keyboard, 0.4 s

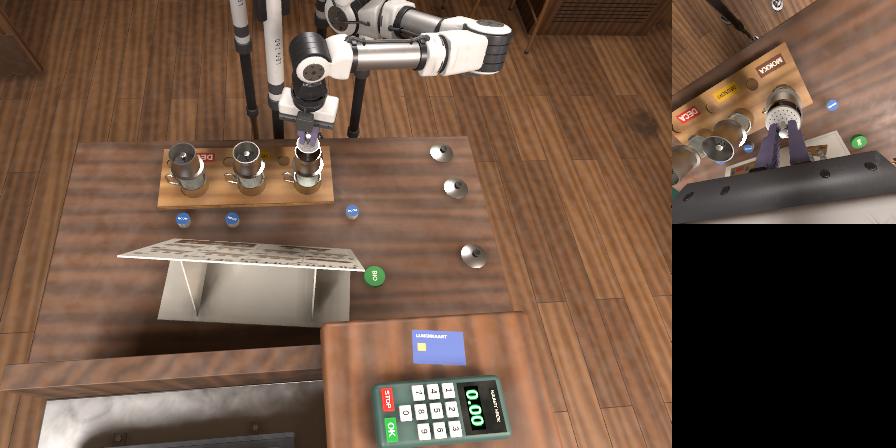R -4 772 590, 0 100 -1, 98 0 -19, 13. Base. Camera 973, 7 89 45, 100 -7 0

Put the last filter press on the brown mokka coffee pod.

> d1 f12 x4
